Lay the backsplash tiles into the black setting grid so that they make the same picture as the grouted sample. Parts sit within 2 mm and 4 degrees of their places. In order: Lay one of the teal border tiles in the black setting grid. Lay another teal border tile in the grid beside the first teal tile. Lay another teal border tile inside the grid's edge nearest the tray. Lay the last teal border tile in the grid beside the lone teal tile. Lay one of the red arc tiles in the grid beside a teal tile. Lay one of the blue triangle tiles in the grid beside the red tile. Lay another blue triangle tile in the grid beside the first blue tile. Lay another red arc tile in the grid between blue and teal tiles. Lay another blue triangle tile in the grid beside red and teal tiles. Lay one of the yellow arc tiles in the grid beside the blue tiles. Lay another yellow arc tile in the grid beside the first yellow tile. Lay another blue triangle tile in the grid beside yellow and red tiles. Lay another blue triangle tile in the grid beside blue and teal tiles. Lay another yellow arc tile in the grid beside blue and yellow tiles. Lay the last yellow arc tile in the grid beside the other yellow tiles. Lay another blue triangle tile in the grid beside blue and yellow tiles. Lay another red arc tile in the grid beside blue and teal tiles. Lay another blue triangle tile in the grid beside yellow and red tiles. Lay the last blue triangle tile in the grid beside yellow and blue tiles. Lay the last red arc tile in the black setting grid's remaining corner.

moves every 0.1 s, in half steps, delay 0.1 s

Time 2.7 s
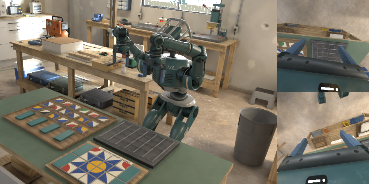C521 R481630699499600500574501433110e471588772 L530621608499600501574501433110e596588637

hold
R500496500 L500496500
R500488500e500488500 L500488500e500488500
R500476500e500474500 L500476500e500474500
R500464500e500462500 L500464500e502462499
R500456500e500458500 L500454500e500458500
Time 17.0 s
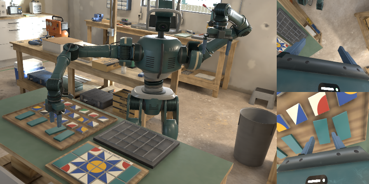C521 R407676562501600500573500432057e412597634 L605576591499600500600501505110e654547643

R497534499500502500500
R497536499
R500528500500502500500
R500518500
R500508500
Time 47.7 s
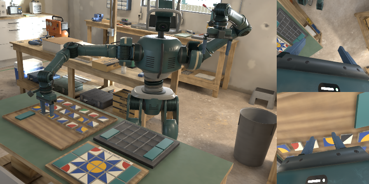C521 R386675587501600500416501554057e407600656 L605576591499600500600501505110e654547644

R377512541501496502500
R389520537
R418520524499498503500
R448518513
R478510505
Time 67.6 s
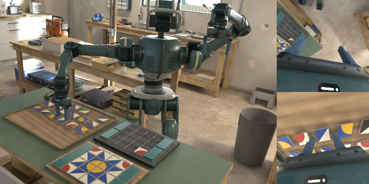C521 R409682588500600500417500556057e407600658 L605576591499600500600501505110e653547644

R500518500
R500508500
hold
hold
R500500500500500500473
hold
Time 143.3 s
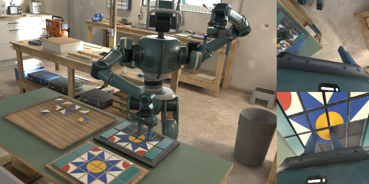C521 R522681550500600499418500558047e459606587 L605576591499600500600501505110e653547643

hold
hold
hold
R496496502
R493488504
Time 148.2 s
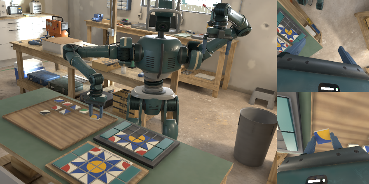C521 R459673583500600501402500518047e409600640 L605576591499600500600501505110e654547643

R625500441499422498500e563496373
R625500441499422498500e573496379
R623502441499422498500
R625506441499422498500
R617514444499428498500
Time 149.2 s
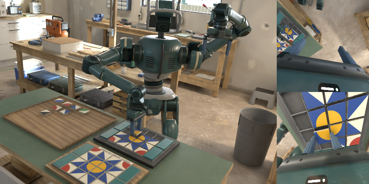C521 R512678558500600500443500418047e447602592 L605576591500600500600500505110e654547643

R500500500
hold
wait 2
R497508499
R497516499
R498516501
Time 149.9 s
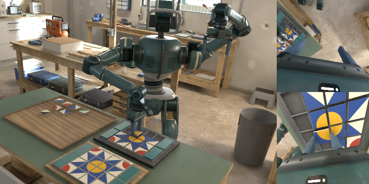C521 R512678558500600500443500418047e448603592 L605576591499600500600501505110e654547643

R500510500
hold
hold
hold
R500500500500500500510
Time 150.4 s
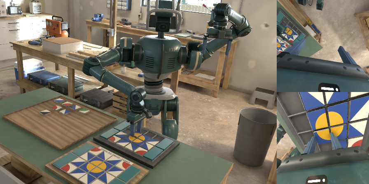C521 R511681558500600500443500418047e448604592 L605576591499600500600501505110e654547643

hold
hold
hold
R498496501
R493488504
R473480514
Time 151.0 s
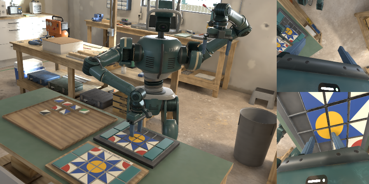C521 R511680558500600500443500418057e448604592 L605576591499600500600501505110e654547643

R444472531
R416474546500502500500e422476554
R399482557e408480574
R388492562500502500500e406488589
R388498562e413494598
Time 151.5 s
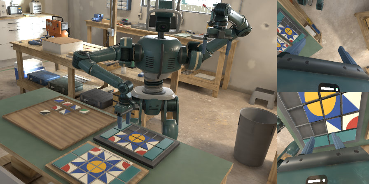C521 R492675568500600500442500419057e432599603 L605576591499600500600501505110e654547643

R386500563501502502500
R387500565501504502500
R384500564
R386500563502502499500
R386500563502502499500
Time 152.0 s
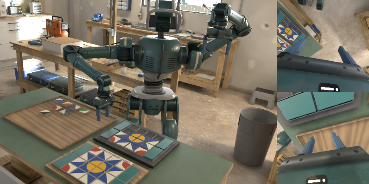C521 R463675585500600499440499420057e412599632 L605576591499600500600501505110e654547643

R388500562501502502500
R388500562501502502500
R386500563501504502500e504508622
R386502563
R386504563
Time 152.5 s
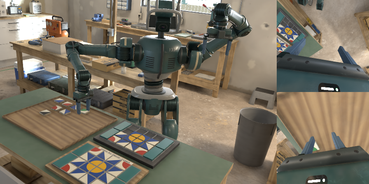C521 R433675601500600500438500421057e407600666 L605576591499600500600501505110e654547643

R390510561501502502500
R395518558e519504564
R416520546
R445518528500500500500
R472512515
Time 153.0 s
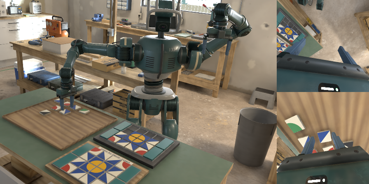C521 R408678615500600500437500422057e412601686 L605576591499600500600501505110e654547643

R491506505
R498502501
hold
hold
R502514499
R502528499
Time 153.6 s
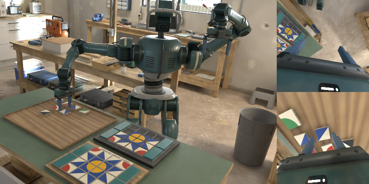C521 R406680616500600500437500422057e412601687 L605576591499600500600501505110e654547643

R500528500
R500518500
R500508500
hold
hold
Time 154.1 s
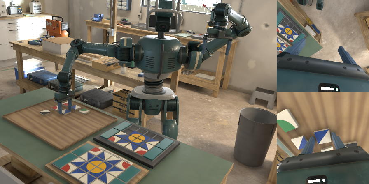C521 R406685616500600500437500422057e411601685 L605576591499600500600501505110e654547643

R500500500500500500487
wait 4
R500500500500500500495
hold
hold
R504484498
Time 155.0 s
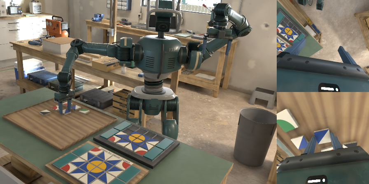C521 R406685616500600500437500422047e411601685 L605576591499600500600501505110e654547643

R512468494e503504505
R537454481e500504500
R565448464e494506485
R593460450
R608476440500498500500
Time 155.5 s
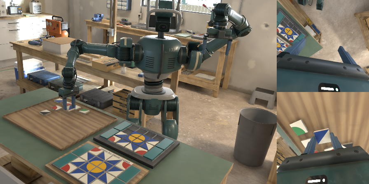C521 R415675611499600500437500422047e411601685 L605577591500600500600500505110e654547643

R615490439
R615498439499496498500
R615500439
R618500437
R617500438500498500500
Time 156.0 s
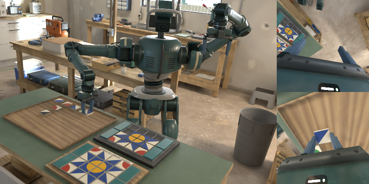C521 R445673595499600500439500421047e407600660 L605576591500600500600500505110e653547643

R618500437500496500500e526492358
R617500438e539490361
R617500438499498498500e553492367
R617504438e568496373
R617506438500496500500
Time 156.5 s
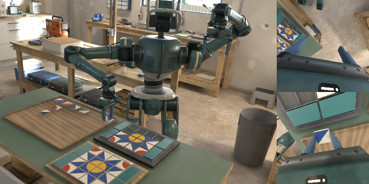C521 R476673579499600500441500419047e415598625 L605577591500600500600500505110e654547643

R609512442
R601520448
R570520462499498498500
R540516477
R517508489
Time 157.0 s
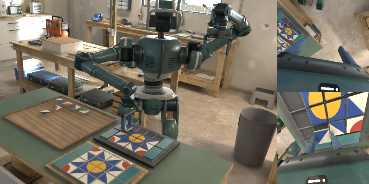C521 R500677566499600501443500418047e435601600 L605577591500600500600501505110e654547643

hold
hold
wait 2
R498508501
R498516501
R498518501
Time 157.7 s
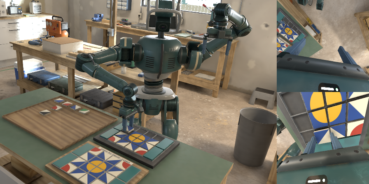C521 R501678566499600500443500418047e437602598 L605576591499600500600501505110e654547643

R500510500
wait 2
R500500500
hold
R500500500500500500510
hold
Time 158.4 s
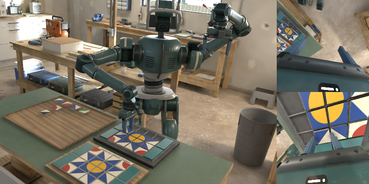C521 R501681566499600500443500418047e437603598 L605576591499600500600501505110e654547643

hold
hold
hold
R496492505
R486484512500502500500
R462474531500512500500
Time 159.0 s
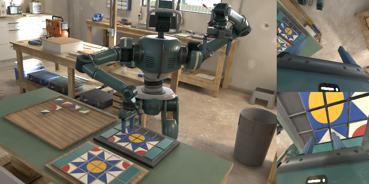C521 R500681566499600500443500418057e437603599 L605576591499600500600501505110e654547643

R434472552500522500500e436478560 Le499500498
R410478569500534500500
R397488580500542500500
R391496585501548502500
R393498584500548500500
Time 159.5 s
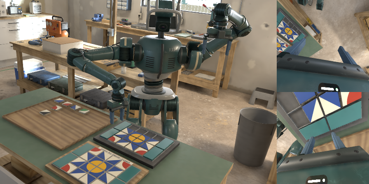C521 R482675580500600500426500433057e420599617 L605577591499600500600501505110e654547643

R393500584500548500500
R391500585501548502500
R391500585501548502500
R389500586501548502500e500504671
R393500584500548500500e518504666
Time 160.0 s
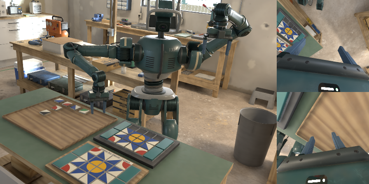C521 R454675602500600500404500471057e407600657 L605576591499600500600501505110e654547643

R391500585502548499500e533500656
R391500585500548500500e547500635
R391500585501548502500e552498619
R391502585501548502500e553494599
R393506584501546502500e549492578
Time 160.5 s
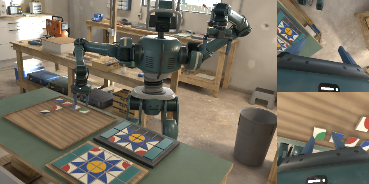C521 R426675624500600499401500514057e416600696 L605577591499600500600501505110e654548643

R396514583500546500500e544500559
R409520572500540500500e530506536
R433520553500528500500
R460516532501516502500
R484508513
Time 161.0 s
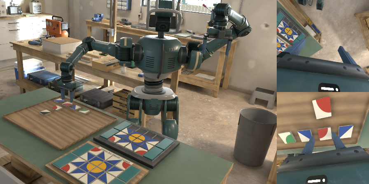C521 R402679643501600499413501549057e426600710 L605577591499600500600501505110e654547643

hold
hold
hold
hold
R507506496
R512512494
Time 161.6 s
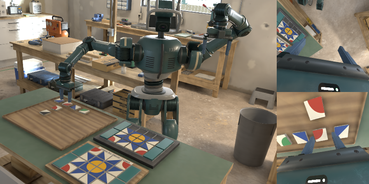C521 R400680644500600500414500551057e426600711 L605576591499600500600501505110e654547643

R512518494
R507520496
R504520500
R500516500
hold
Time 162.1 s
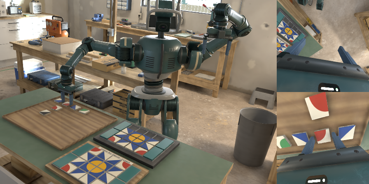C521 R402684643500600500414500551057e425601710 L605576591499600500600501505110e654547643

hold
hold
R500500500500500500487
hold
hold
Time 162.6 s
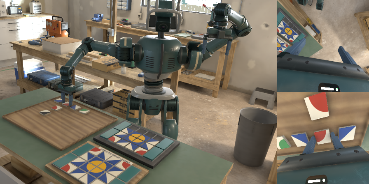C521 R402685643500600500414500551048e425601709 L605576591499600500600501505110e654547643

hold
hold
R500500500500500500495
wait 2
R504486498
R512468492e504498503
R535452475500496500500e500492500
R562448455500488500500e490490489
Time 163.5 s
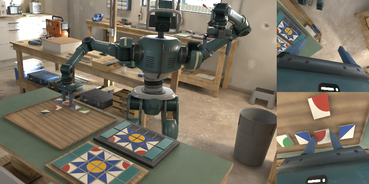C521 R403681642500600500414500551047e425600710 L605576591500600500600501505110e654547643

R587460437502476499500e475498468
R601476426501468497500e461504446
R609490419499464498500e452508428
R610498421499464498500
R611500423499464498500
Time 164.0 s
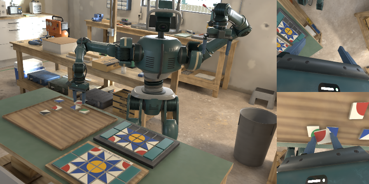C521 R427673625500600500404500528047e418600700 L605576591500600500600500505110e654547643

R613500422499464498500
R614500424500464500500
R613500426500464500500
R613500426499464498500
R612500425499464498500
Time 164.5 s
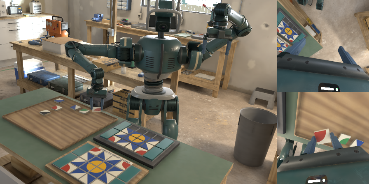C521 R457673606500600500400500496047e407600663 L605576591500600500600500505110e654547643

R614500424499464498500e536492324
R615500425499464498500
R615500425499464498500
R616500429500462500500
R616500427500462500500e592496376
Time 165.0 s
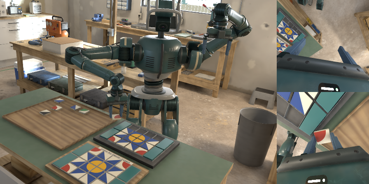C521 R486673586500600500406500465047e418599620 L605576591500600500600500505110e654547643

R617498426497464499500e602496392
R615498430497464499500e605498408
R616500432499464498500
R616502429499464498500
R615506430499464498500
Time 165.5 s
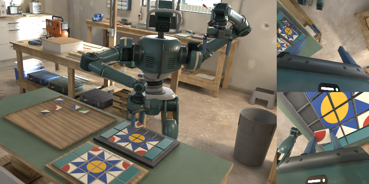C521 R516673568500600500423500437047e444599593 L605576591500600500600500505110e654547643

R610512434499464498500
R599520443498468501500
R569520460497478499500
R541516475497488499500
R515508486
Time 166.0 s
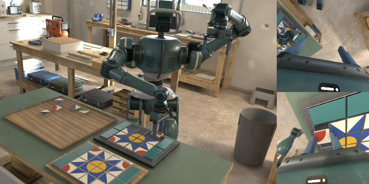C521 R540677555500600500442500419047e472603583 L605577591499600500600501505110e654547643

R504504495500498500500
hold
hold
R497500499
hold
R497500499
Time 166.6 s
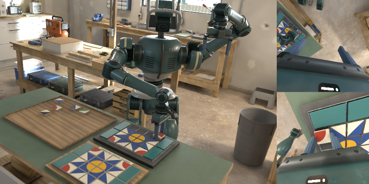C521 R541678554500600500443500418047e475604583 L605576591499600500600501505110e654547643

R497500499
hold
hold
R500508500
R500516500
R500516500
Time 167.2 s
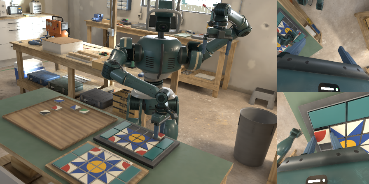C521 R541678554500600500443500418047e474605583 L605576591499600500600501505110e654547643

R502510499
hold
hold
hold
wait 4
R501500502500500500510
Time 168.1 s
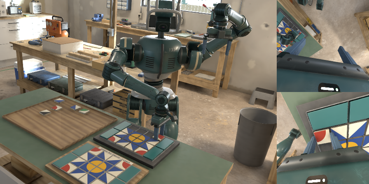C521 R541681554500600500443500418047e475606583 L605576591499600500600501505110e654547643

hold
hold
hold
R498496501
R493488504
R472478515
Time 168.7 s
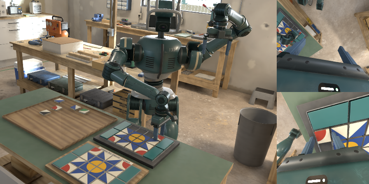C521 R541681554500600500443500418057e475606583 L605576591499600500600501505110e654547643

R441472535
R414474551
R393482564e388472535
R384490568
R382498572
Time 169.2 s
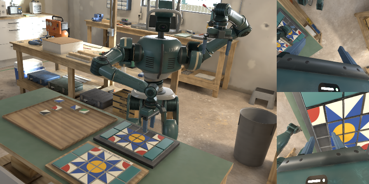C521 R525675563500600499443499418057e456600588 L605577591499600500600501505110e653548643

R380500573
R381502575
R381500575
R383500574e405494612
R381500575
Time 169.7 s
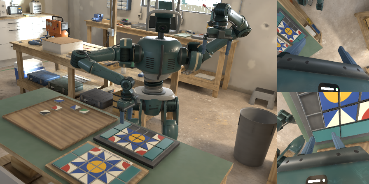C521 R494675582500600499443500418057e426599608 L605576591499600500600501505110e653548643

R384500575501498502500
R385502575
R384500575
R384500575
R383500578e499514687
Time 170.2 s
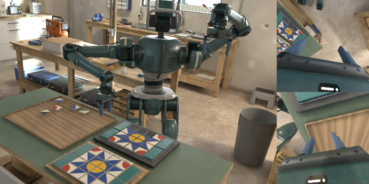C521 R464675601500600499444500417057e408600647 L605577591499600500600501505110e654547643

R385500577
R386500576
R385500577e549498639
R385500579e554494618
R385502579e554490596
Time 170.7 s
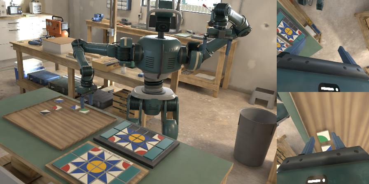C521 R434674621500600500443500417057e414601691 L605576591499600500600501505110e654547643

R386500581e550488575
R388500580501498502500e544490559
R386504581e534490545
R393510575e525494527
R400518572e514504515
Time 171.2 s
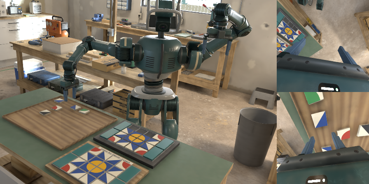C521 R405675641500600500444500417057e426599711 L605577591499600500600501505110e654547643

R420520559e505506506
R447520541e504508503
R472514521
R490506507
hold
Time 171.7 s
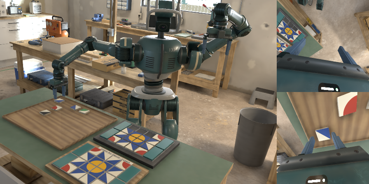C521 R387680654500600500444500417057e428600713 L605576591499600500600501505110e653547643

hold
hold
R500516500
R500530500
R499528498
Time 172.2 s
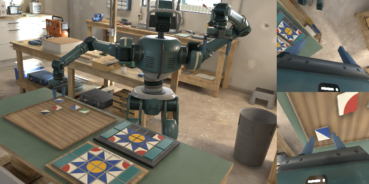C521 R387681655500600500444500417057e428600713 L605576591499600500600501505110e654547643

R501518497
hold
hold
hold
R500500500500500500487
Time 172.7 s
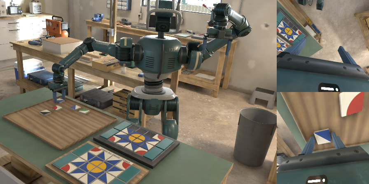C521 R387685654500600500444500417057e427601711 L605576591499600500600501505110e654547643

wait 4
R500500500500500500495
hold
hold
R504486498
R510468493e505494506
R533452472e506490508
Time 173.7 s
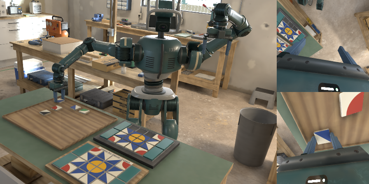C521 R387684654500600500444500417047e427601712 L605576591500600500600500505110e654547643

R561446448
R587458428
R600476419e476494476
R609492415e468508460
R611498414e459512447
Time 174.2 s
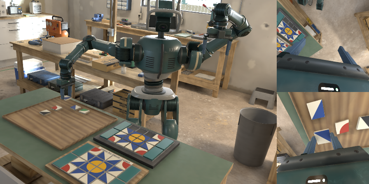C521 R404674641499600500444500417047e425598710 L605576591500600500600500505110e654547643

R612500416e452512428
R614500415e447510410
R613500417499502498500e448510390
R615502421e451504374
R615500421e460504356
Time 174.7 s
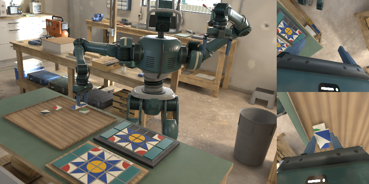C521 R433673619499600500444500417047e413600689 L605576591500600500600501505110e654547643

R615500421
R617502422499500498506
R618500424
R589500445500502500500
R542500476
